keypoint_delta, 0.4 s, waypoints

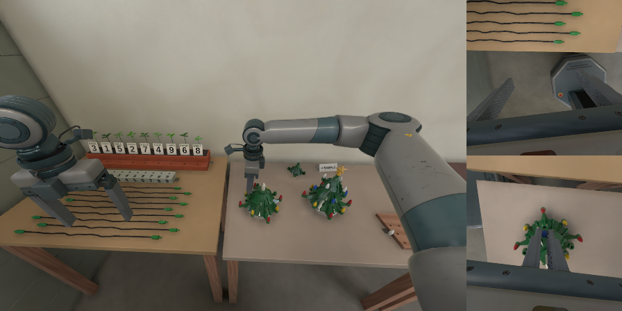R 68 485 449, 0 100 0, 11 0 99, 12. L -342 359 234, 0 100 0, 99 0 12, 128. Base. Camera 1372, 0 58 82, 100 0 0

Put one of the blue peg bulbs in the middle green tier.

R501528501501500504500500495 L500500500500500500500500500 B500500500
